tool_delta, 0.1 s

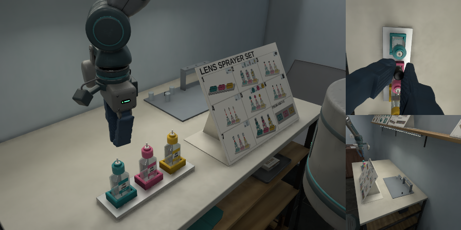R -124 344 534, -5 99 10, -51 -11 85, 13. Base. Camera 532, 0 48 88, 100 1 0

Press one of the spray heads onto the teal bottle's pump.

R504500510497501500494 B500500500
